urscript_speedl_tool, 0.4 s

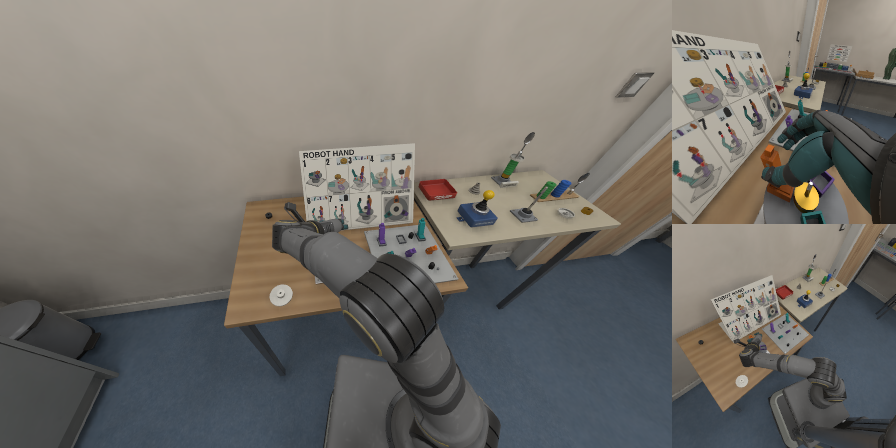R -15 505 479, -4 77 64, 98 -9 17, 38, tips 13 14 105, 18 64 105, 4 64 105. Base. Head 9 46. Camera 636, 0 72 70, 100 0 0

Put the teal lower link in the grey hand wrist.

speedl(in_tool([-0.029, 0.227, 0.021, 0.04, 0.10, 0.04]), a=5)
rq_move(136)
set_thumb([0.000, 0.000, 0.000])
set_index([0.000, 0.000, 0.000])
set_middle([0.000, 0.000, 0.000])
set_base([0.000, 0.000, 0.000])
set_head([0.00, 0.00])
